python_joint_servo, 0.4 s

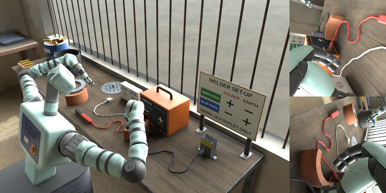R joints 39 94 9 129 -85 77 113, 442 -227 204, 42 0 -91, 0 100 0, 41, tips 13 13 104, 18 66 105, 3 66 105. L joints 40 102 -3 107 -71 76 82, 513 325 202, 45 -2 -89, 4 100 0, 54, tips 13 -6 104, 18 -73 105, 3 -73 105. Torso joints 104. Base. Camera -207 -1086 1010, 56 65 -52, 75 -66 -3
right.servo_j([0.689, 1.633, 0.160, 2.259, -1.488, 1.348, 1.978])
right.gripper.move(0.041)
right.move_thumb(0.013, 0.013, 0.104)
right.move_index(0.018, 0.066, 0.105)
right.move_middle(0.003, 0.066, 0.105)
left.servo_j([0.693, 1.773, -0.053, 1.870, -1.235, 1.333, 1.426])
left.gripper.move(0.054)
left.move_thumb(0.013, -0.006, 0.104)
left.move_index(0.018, -0.073, 0.105)
left.move_middle(0.003, -0.073, 0.105)
torso.move(0.104)
base.move(0.000, 0.000, 0.000)

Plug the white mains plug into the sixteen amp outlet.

right.servo_j([0.706, 1.636, 0.144, 2.260, -1.487, 1.344, 1.985])
right.move_middle(0.003, 0.065, 0.106)
left.servo_j([0.760, 1.743, -0.117, 1.852, -1.268, 1.349, 1.422])
left.move_thumb(0.013, -0.005, 0.104)
base.move(0.000, 0.009, 0.000)
